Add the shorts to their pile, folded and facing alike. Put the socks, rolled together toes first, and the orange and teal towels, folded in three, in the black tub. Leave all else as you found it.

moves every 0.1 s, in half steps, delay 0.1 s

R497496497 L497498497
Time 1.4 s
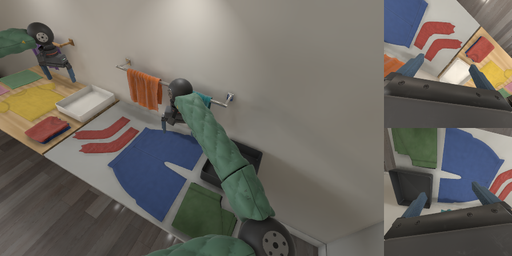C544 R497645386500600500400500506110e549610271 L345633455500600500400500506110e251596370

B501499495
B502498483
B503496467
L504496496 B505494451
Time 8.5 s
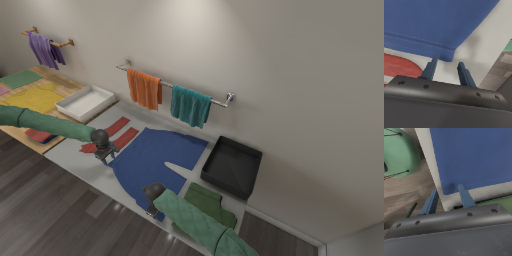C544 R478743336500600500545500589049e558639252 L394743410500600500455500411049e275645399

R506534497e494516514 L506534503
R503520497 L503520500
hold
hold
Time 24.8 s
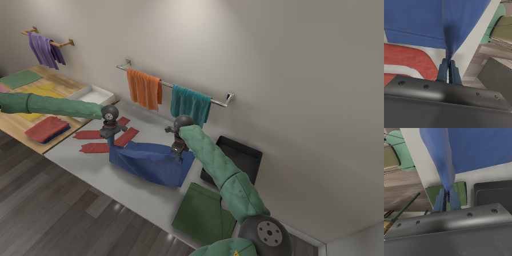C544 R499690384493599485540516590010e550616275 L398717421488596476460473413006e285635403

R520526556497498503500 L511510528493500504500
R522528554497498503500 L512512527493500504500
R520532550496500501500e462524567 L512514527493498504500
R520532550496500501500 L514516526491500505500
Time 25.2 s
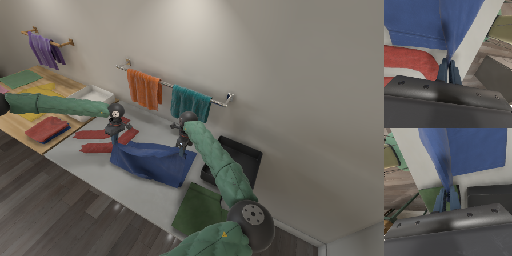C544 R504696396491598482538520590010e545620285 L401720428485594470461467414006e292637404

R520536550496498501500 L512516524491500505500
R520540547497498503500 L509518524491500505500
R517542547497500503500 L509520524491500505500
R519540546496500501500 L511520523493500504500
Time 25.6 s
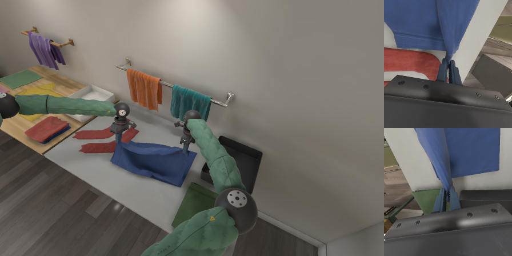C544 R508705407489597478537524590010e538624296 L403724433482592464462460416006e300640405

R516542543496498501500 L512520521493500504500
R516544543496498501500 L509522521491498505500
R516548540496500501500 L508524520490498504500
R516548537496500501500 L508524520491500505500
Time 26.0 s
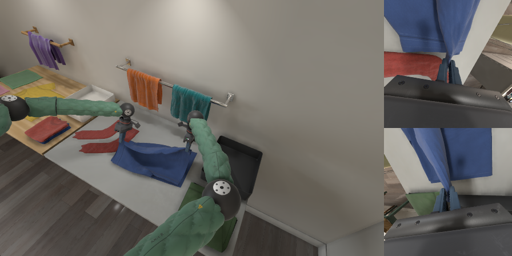C544 R511713416488596475536528589010e530631306 L406728438479589459464454419006e308644406

R515550536497498503500 L510524519491500505500
R513548534497498503500 L510524516491500505500
R511548528496498501500 L505524514493500504500
R509540524496500501500 L504520510494500503500
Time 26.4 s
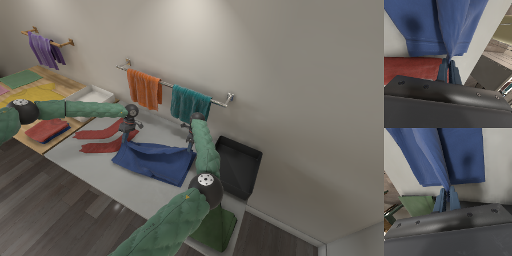C544 R515725425485595471535532588010e520640316 L408735443476584452467446422006e316648406

R507530516 L503514506497500503500
R505518509500500500500 L501510504497500503500
R503510500
hold
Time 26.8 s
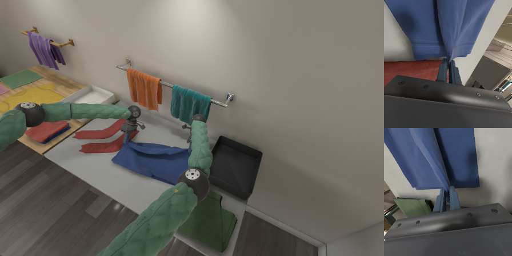C544 R517732430484594469535534587010e511646323 L409739445474582449468443424006e322651405

hold
hold
hold
hold
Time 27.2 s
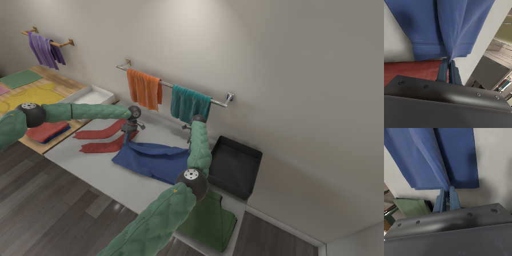C544 R517733430484594469535534587010e511646323 L409739445474582449468443425006e322651405

L500496497
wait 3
L500496497
hold
R501500496499500501500 L501498499497500500500
R501506499 L501500501494500503500
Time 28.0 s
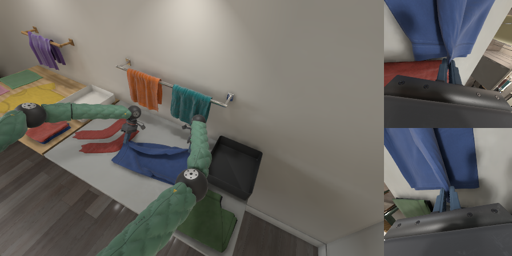C544 R517733430484594469535534587010e511646323 L409739445474582449468443425006e322651405

R504514501497500500500 L501504501493500504500
R506516503497498500500 L501504504491500505500
R504518501496498501500 L501506504491500505490
R504518499 L503506506491500505500
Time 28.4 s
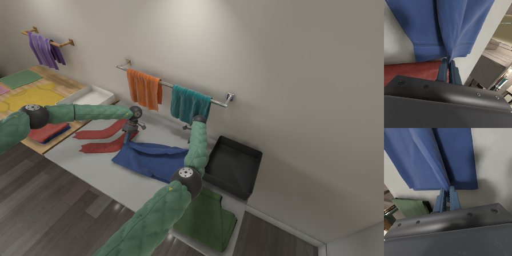C544 R518736431484593467534536587010e505649327 L409740446472579445469438427006e326653405

R499512493497500500500 L501506504490500507500
L504506504487500507500
R496496484500500500500 L500506503489500505500
R496494484
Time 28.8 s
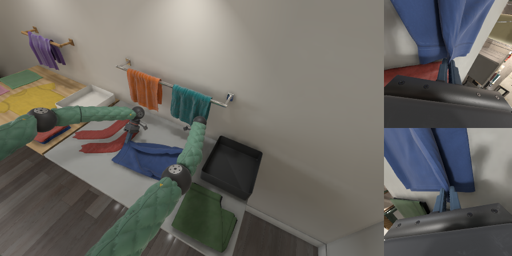C544 R519739433483592465534539586010e497653332 L410743448469573439472432432005e335657403

hold
L500494497
hold
R496496484500500500510 L501496499500500500512
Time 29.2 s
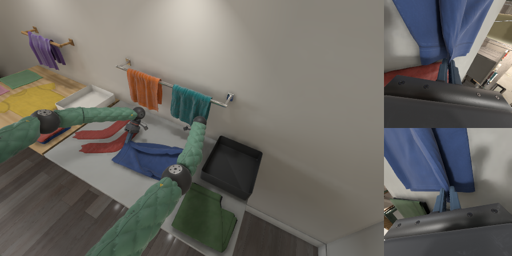C544 R519739433483592465533539586010e497653332 L410743449469571437473430434005e337658403

R496496484500500500508 L501498501497500503500
L501496504494500503500
hold
hold
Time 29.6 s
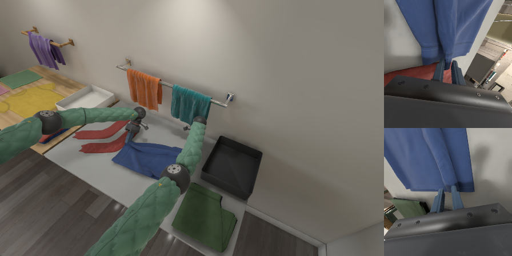C544 R519740433483592465533539586018e496653332 L410743450468569436473428436017e340659402

L499496496
hold
hold
hold
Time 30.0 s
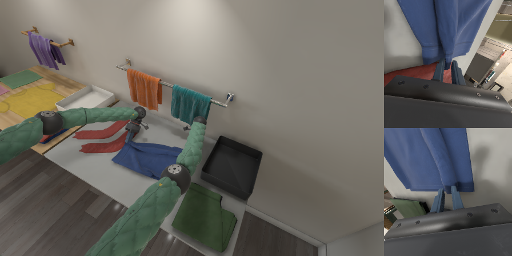C544 R519739433483592465533539586018e496653332 L410743450468569435474428436017e340659402

hold
hold
Re443514527
hold
Re440512530
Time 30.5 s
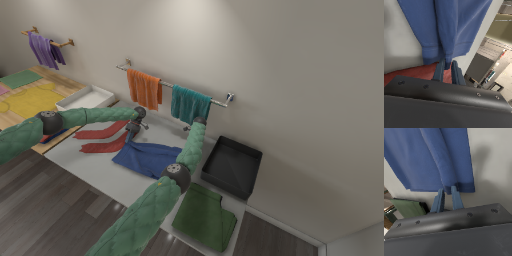C544 R519740432483592465533539586018e496653332 L410743450468569435474428436017e340659402

hold
Re437524527
hold
R495492486e439534529
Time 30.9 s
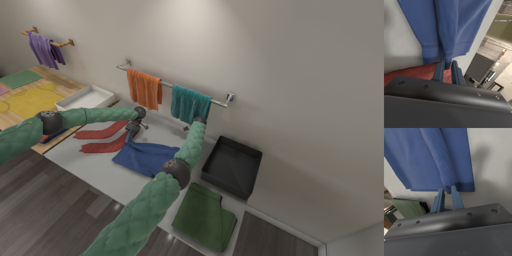C544 R519740433483592465533539586018e495648334 L410743450468569435474428436017e340659402

Re439538526
hold
R496492487501500499518e447548520 L501494499501500501519
R500494492504500499500 L504490504499500501500
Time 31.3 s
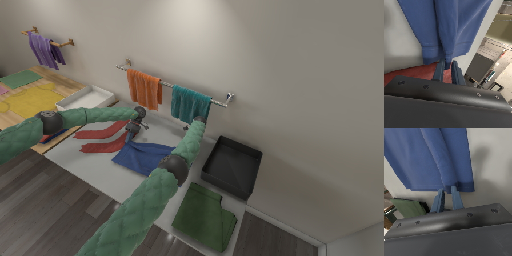C544 R518739433483592465533539586018e493644336 L410743450468569435474428436017e340659402

R503490497506500497521 L508480511499500501521
R500494492504500499500 L511470517497500503500e598504478
L511468520e611492477
L508474511499502501500e595498475
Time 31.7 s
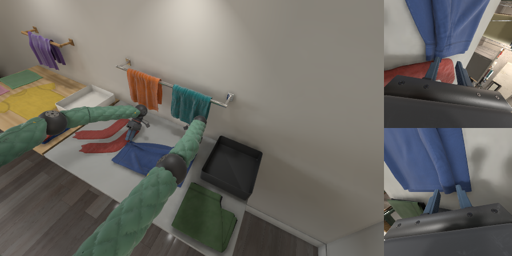C544 R519739435484593468534536587039e492643336 L412740453467567434475426437038e346658401

R498494483 L501486501
hold
hold
R493494487501504496512 L496492496506498500512
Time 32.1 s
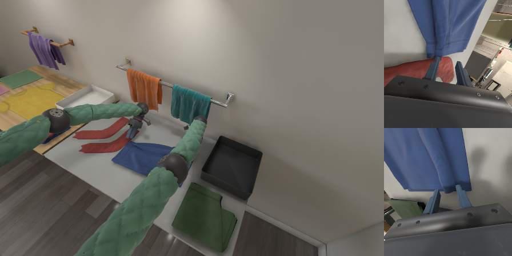C544 R519739434483593468534536587039e492642336 L413737455466567434475426438038e351654401

R489490486504510493514 L497484494510496499500
R482482484509516492500e523490492 L499472493516494496500
R479476484510520490511e531490484 L500464489520492498500
R473478484510526487500e533496479 L499458487524490496500
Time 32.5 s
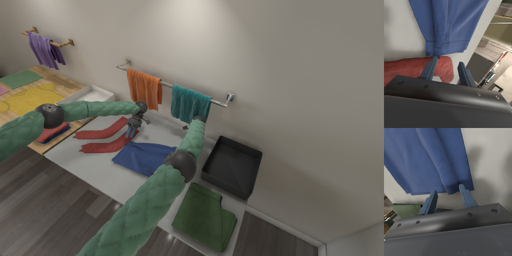C544 R517737433485595473542531585056e499634333 L413734455469573439475432431050e345649403

R471480487512530486500e529494481 L500458483528488495500
R468482487512530486500e524494482 L500460483530486494500
R468482487510530487505 L500462480528486495500
R469488485510530487500 L500472477527486496500
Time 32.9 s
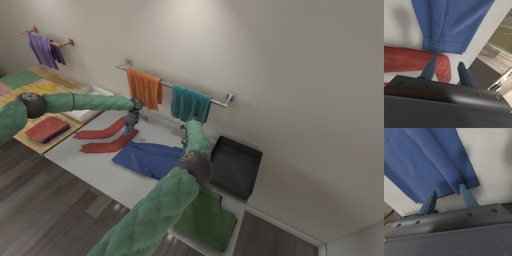C544 R511734431490598482561520577061e511624325 L413726452476584452480447417050e329638407

R470490490510530487507e516520488 L502476476527484496503
R470496490509530492500e520544486 L502480473523478498500
R473500487504532496506e513548490 L503484469517472498505
R473500490503532497500 L506488466516470499500
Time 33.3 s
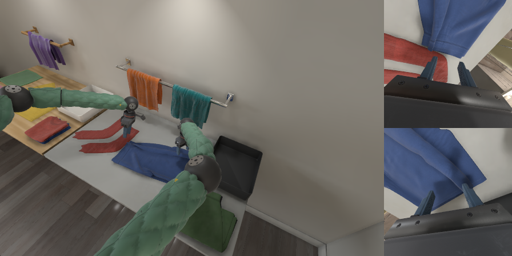C544 R504733429495599490578510562073e517621320 L413722447483592465491463407050e317630407

R472500491503532497506 L505488465514468500507
R470502492503530497500 L505488459514468500500
R472504491503530497506 L505488456516468499503
R473506490504530496500e491526511 L508488453516468499500
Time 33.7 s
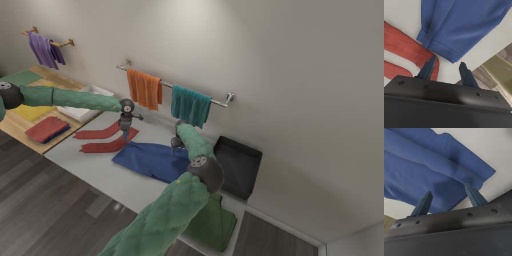C544 R499734427495600493590508543085e519620318 L414721440491596472513474404060e308627407

R473508490504532496506e497538506 L509490449514468500500
R476512490503530497500 L514490445514468500500e503488500
R475516491503530497506 L514494442514468500505
R476514495504530496500 L512492441514468500500
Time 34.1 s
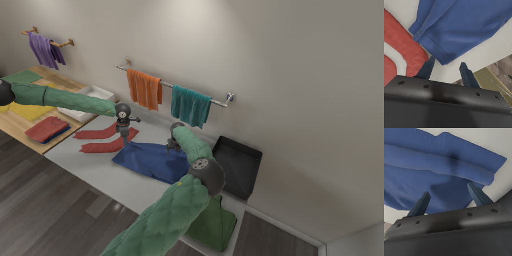C544 R493737426497600496597504523097e520621317 L416719429496598482535484408065e303622406

R475516494504530496506 L511492439514470500500
R475518494503530497500 L514494434514470500500
R477522494503530497504e484536515 L515494432514470500504
R479522495503528497500 L515494435514472500500
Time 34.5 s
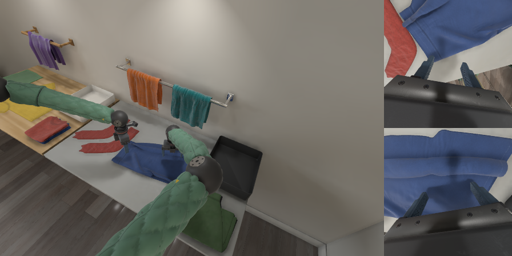C544 R488741425499600499600501501108e518620319 L419719417499600491554493416069e301618406

R483522494503524497500 L514496442513474499500
R487514498503518497500 L509498455508480500500
R490510498501512499500 L508498468506486500500
L505496482
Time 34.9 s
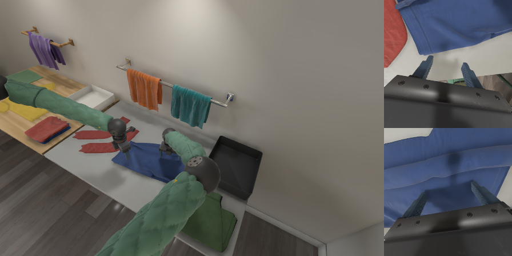C544 R485746425501600501599500485107e517623320 L421719406500600500567500426069e303615406

R499500496500502500500
hold
R500496497
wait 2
L501496496
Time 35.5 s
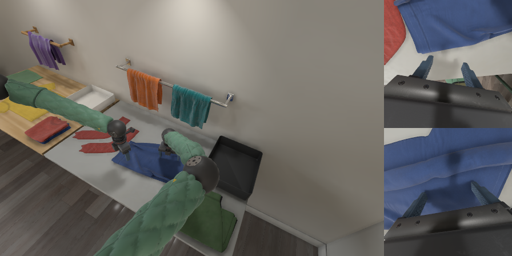C544 R484746425501600501599499483107e516623321 L422718405500600500569500427069e304615406

R503496497 L501496496501500501500
hold
hold
R500496497
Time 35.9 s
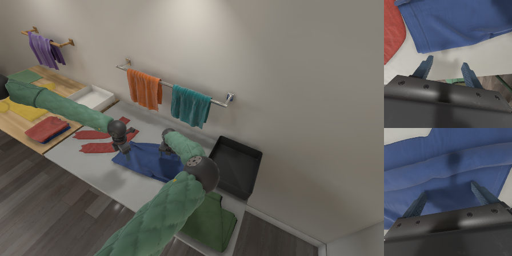C544 R484746425501600501599500483107e516623321 L422718405500600501569501427069e305614406

hold
R500498497
R500504500
R501508504
R501512510
R503510514499500501500
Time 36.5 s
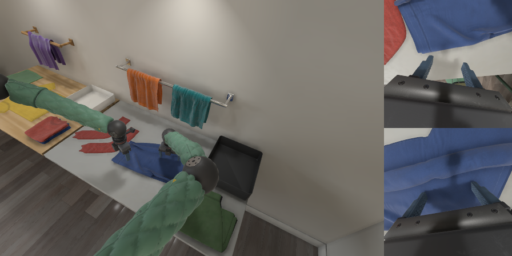C544 R484747426501600501599499483107e516624321 L422718405500600501569501427069e305614406

R504506518
R505498523
R504496527
R505496528
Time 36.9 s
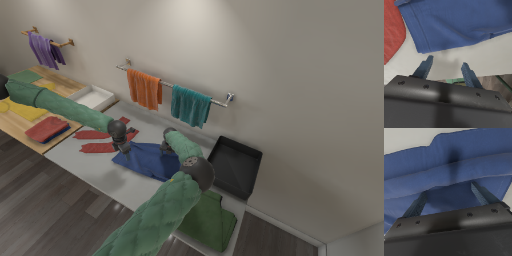C544 R485749429500600500599500483107e513628323 L422718405500600501569501427069e305614406

R508498531
R508496531
R506496530
R506496530
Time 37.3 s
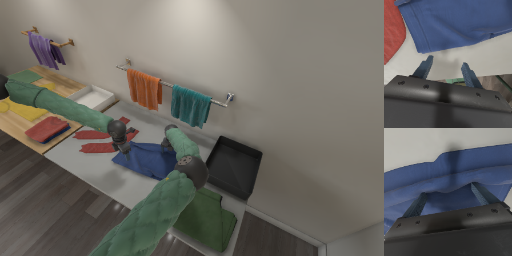C544 R486749437500600500599500483107e508631327 L422718405500600501569501427069e305614406

R506498530
R505496531
R509494533
R506494530
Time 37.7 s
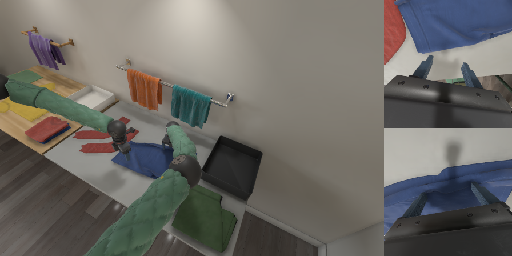C544 R488749444500600500599500483107e503636330 L422718405500600501569501427069e305614406

R505496526
R505490523
R504484518
R503478511
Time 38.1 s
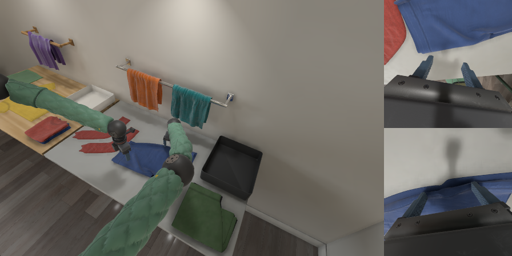C544 R489749450500600500599500483107e497639334 L422718405500600501569501427069e305614406

R503474506
R501472504
R501476501
R500482500
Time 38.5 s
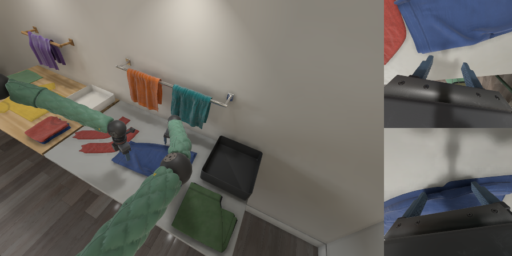C544 R489745453500600500599500483107e496638334 L422718405500600501569501427069e305614406

hold
hold
hold
hold
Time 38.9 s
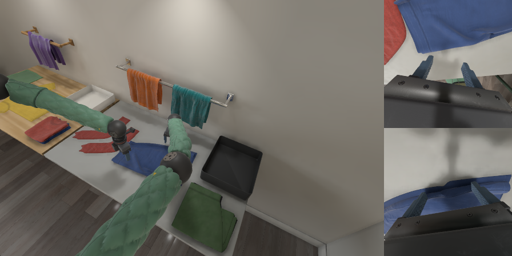C544 R489743453500600500599500483107e496637335 L422718405500600501569501427069e305614406

R500496492 L500500503500496500503
R500496489 L500504511500490500508
R502496484 L497510523500482500500e511514503
R500496480500502500500 L497514531500476500514e511516503
R502494479 L496520537500472500500e511520503
